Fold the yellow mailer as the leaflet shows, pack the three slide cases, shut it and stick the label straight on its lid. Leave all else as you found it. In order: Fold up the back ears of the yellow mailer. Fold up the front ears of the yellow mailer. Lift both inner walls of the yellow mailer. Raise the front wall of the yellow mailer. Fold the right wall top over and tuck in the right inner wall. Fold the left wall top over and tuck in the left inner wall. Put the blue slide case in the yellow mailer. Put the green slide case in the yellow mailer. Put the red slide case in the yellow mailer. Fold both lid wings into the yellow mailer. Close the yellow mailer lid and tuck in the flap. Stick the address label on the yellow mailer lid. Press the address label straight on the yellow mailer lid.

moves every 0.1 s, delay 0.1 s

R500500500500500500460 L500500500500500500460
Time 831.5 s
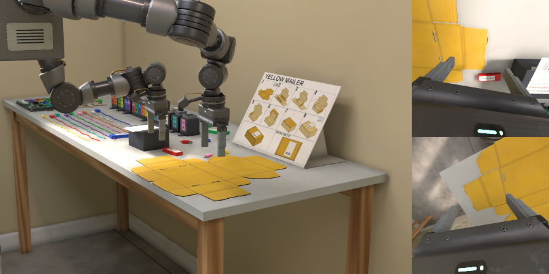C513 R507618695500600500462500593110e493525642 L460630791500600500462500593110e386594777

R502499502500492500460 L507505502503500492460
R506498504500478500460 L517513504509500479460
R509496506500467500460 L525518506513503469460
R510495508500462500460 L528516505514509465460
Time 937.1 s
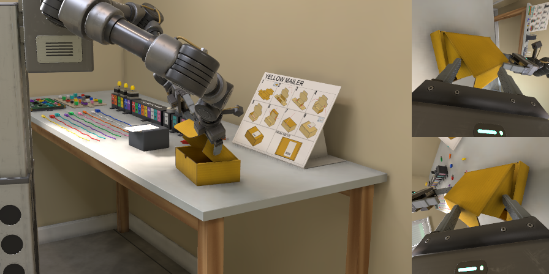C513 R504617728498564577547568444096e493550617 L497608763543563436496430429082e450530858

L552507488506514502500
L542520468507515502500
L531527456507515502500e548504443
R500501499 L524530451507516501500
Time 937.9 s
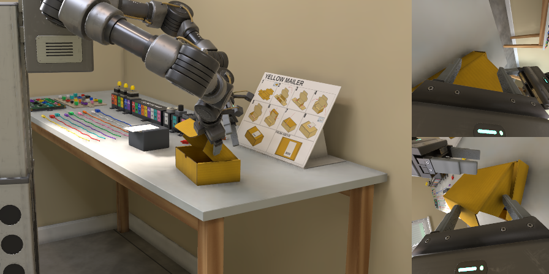C513 R504617728497564577546569444096e493550617 L523625739514575436470441425082e478535819

hold
L500500501
L500500501
hold
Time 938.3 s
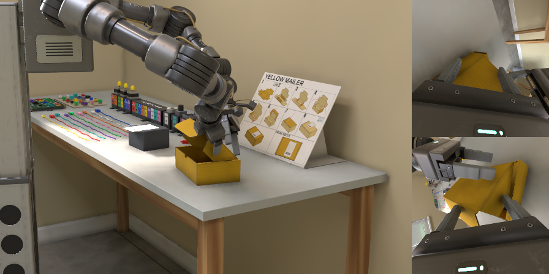C513 R504617728498564577546569444096e493550617 L523628737513576436468442425082e479536817

L500502502
L499505505
R497499498498504501500 L498505506500499500500
R490496495494510503500 L498503503
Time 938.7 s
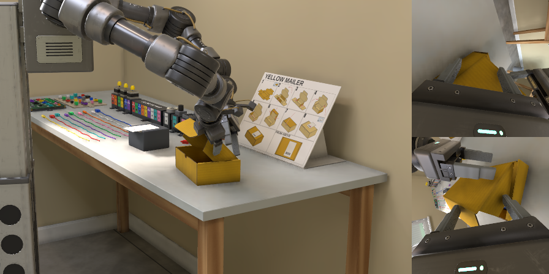C513 R504617728498564577546569444096e493550617 L523629738513576436469442425082e478537818

R480498492490516505500 L497501500
R471504489487520506500 L496501499
R466513487485523506500 L496502499
R465521489484524507500e509507528
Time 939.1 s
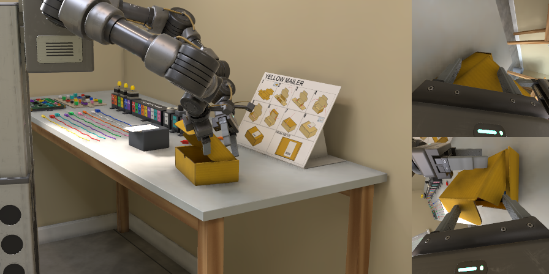C513 R495618724510575566526562426096e494551618 L522630738513576436469442425082e478537818

R476523494488519506500e509507530 L498501500
R494521499493510503500e504508519 L499500500
R506518502e499508508
R512514504e499506505
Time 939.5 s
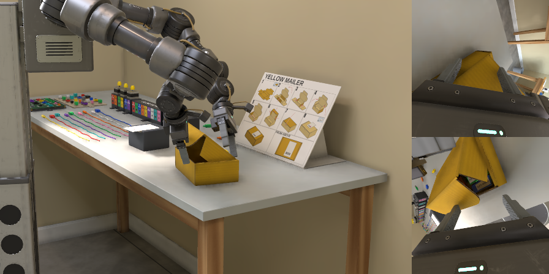C513 R488626722518584551504551414096e495554626 L521630738513576436469442425082e478537818

R512510504e500503504
R511507504e501502504 L499501500
R507510503e498505502 L499506501
R501519501e494512500 L499513501
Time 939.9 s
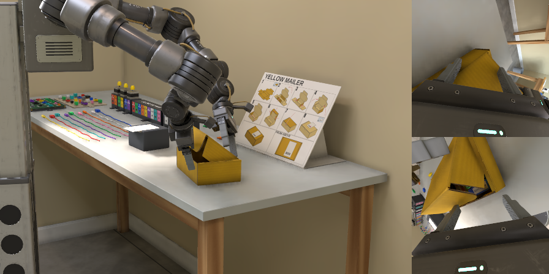C513 R492630723517584551505551414096e495556627 L521630737514576436469442425082e478538818

R496524498e491515498 L498517500
R496522497 L498515499
R498515498 L498511499
R499508500
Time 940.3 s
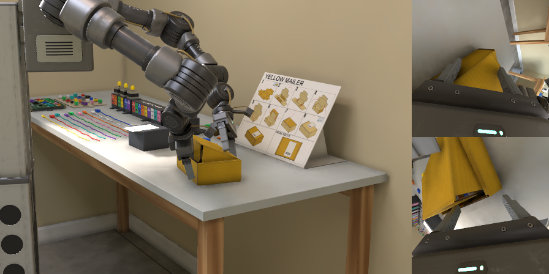C513 R491639723517584551505551414096e491561627 L521634738514575435469441425082e477541817

hold
hold
hold
R497501497 L500506500
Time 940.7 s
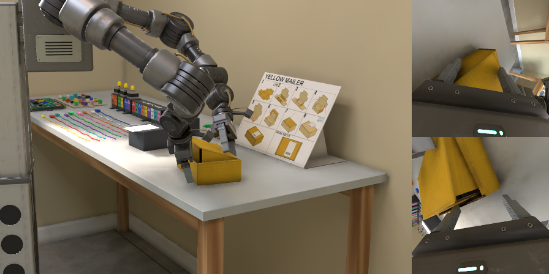C513 R490639723517584552505552415096e491562626 L521634738514575435469441425082e477541817

R492499494 L500508500
R492491483 L500510500
R496480470 L500512500
R508466453 L500513500
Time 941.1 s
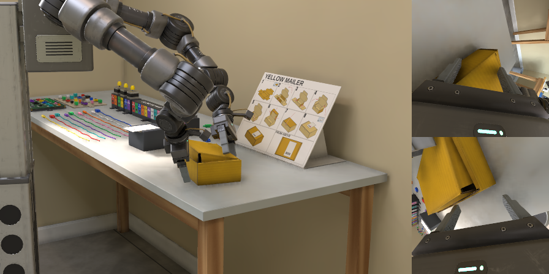C513 R488636716518584551505551414096e490559620 L521637738513575435469441426082e477543816

R518458443e493453444 L501513501
R521464450e490458452 L501511501
R518476465e491469467 L501509501
R511488483
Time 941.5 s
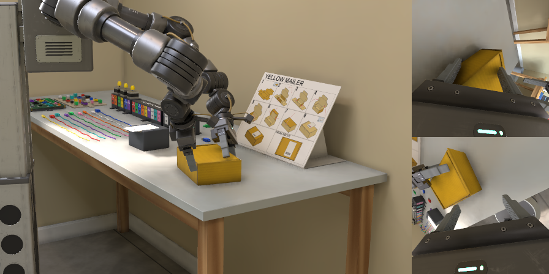C513 R494622697518584551505551414096e486543601 L521639737513575435469441426083e477545815

R506496495
hold
hold
hold
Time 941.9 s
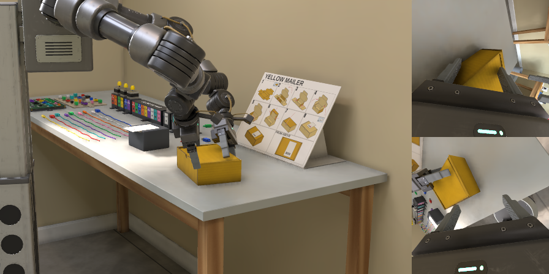C513 R495620695517584551505551414096e486542600 L521639737513574434469440426083e476545815

hold
hold
R502501500
R503501500
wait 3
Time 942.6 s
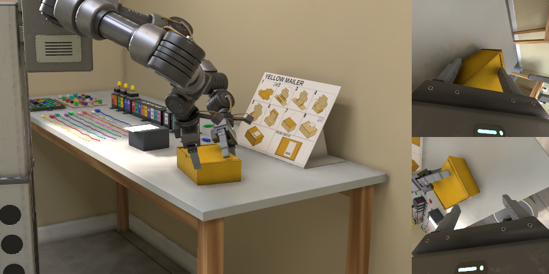C513 R496621695518584551505551414096e486542600 L521639737513574434469440426083e476545815

R510501509500510508460 L506492502503501499500
R520501519499521517460 L509475504503501500460
R528500528498530525460 L502459509500497500460
R530500533497534529460 L486457518497491501460e491469541
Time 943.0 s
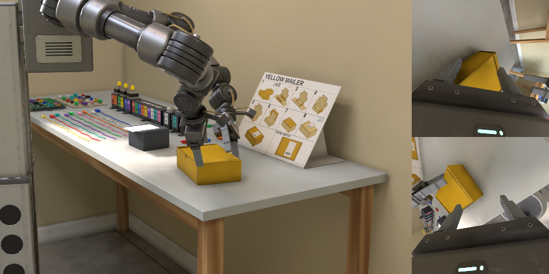C513 R503621702512588547473548417071e493541610 L523630739513575435470441425081e477538819

R530499535496536530460 L468470527494485501460
R530499536496537531460 L456485533492480501464
R531499536497537531460 L450496536490478501500
R530502536497536529470 L450498537489477502500
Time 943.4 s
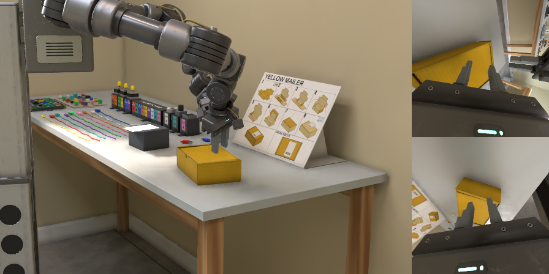C513 R516621716495591541420521443015e503540631 L507622751529569434489433426030e464537843

R520514532497527522500 L451499538489476502500
R509525526498516513500 L451499538490476502500e436518545
R502521515500508505500 L449499539490476502500e432518539
L449499539489476501500e430517532
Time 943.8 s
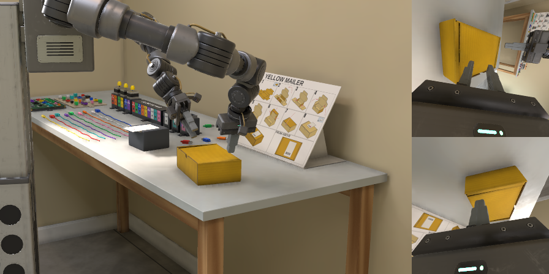C513 R521628727485590541406500467000e504545647 L488620767549561437515424437030e438544862

L449501540489475501500
R500500499 L450502541489475501500
L451504543489475502500
L452504543489474502500
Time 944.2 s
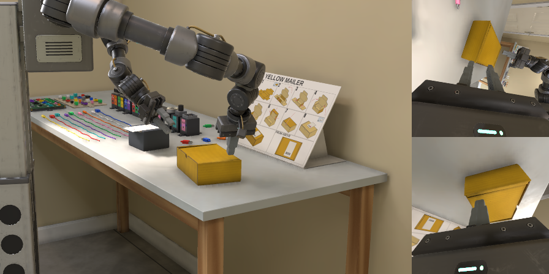C513 R521628727486590542405500468000e504545647 L468620783567554449536416459030e410549871

L452505544489473501500
L450505544488472501500e457509499
L450506544488472501500e461509497
L451506545489472501500e456509495
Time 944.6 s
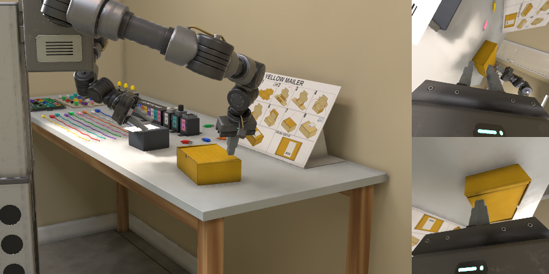C513 R521628727486590542405501468000e504545647 L448622801582549470549413490030e391552871

L451508546489471501500e451508493
L451507545489472502500e452504491
L454506541490474501500e459502491
L463505533492479501500e470500493
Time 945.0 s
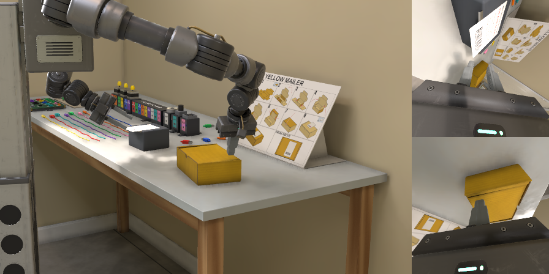C513 R521628727486590542405501468000e504545647 L429624819587549495549416522030e373553869

L478504519495487500500e482501495
hold
L499501501
hold
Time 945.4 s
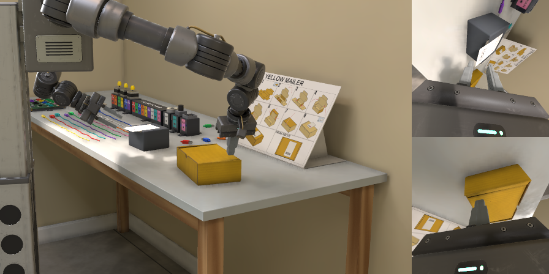C513 R521628727486590542405501468000e504545647 L424625824587549502546417532030e369553868

hold
hold
hold
R499499499
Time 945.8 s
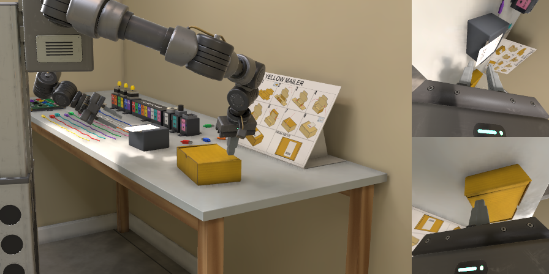C513 R521628727486590542405501468000e504545647 L424625824587549503546417531030e369553867

hold
hold
hold
L510505502
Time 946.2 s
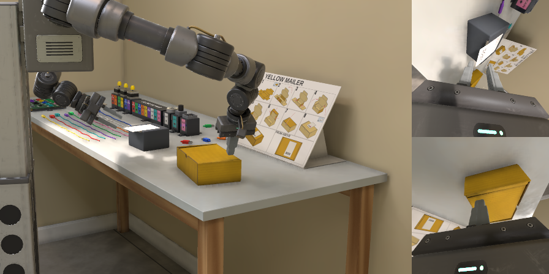C513 R521628727486590542405501468000e504545646 L424625824587549503546417531030e369553867

L520511505e502502500
L524513504e500504498
L522512503e499505497
L517509501
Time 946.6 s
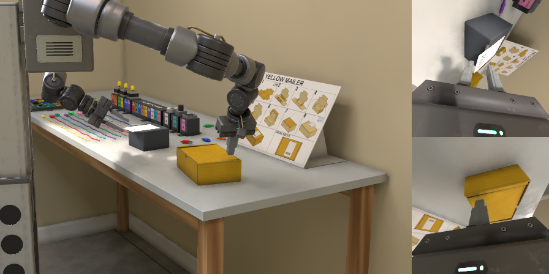C513 R521628727486590542405501468000e504545646 L433630826587549503546417531030e369555867

L511506500
L506500500
L504495500500499500470
L501492500
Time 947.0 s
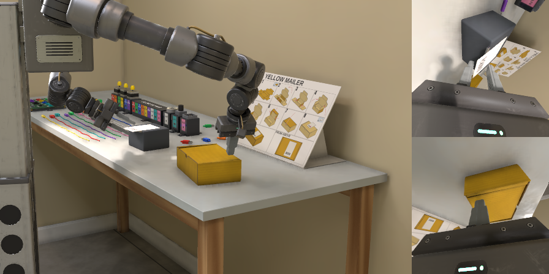C513 R521628727486590542405501468000e504545646 L436630826587549503546417531030e370555867

L499492499
L499494500
hold
hold
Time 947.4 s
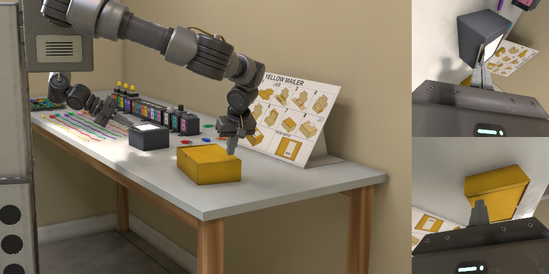C513 R521628727486590542405501468000e504545646 L436628826587549503546417532000e370554868

hold
hold
hold
L500493500
L501486500
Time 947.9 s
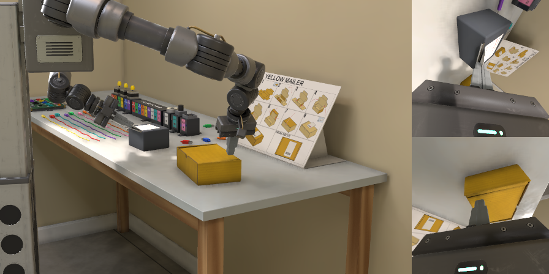C513 R521628727486590542405501468000e504545646 L436627826587549503546417532000e370553868

L503477502
L504471502
L504465503
L507466502500501500500
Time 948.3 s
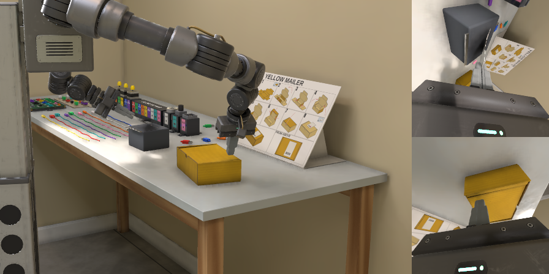C513 R521628727486590542405501468000e504545646 L437616827587549503546417532000e370545871

L527482500500504500500
L550500496500507500500
L561508486500508500500
L559506473500508500500
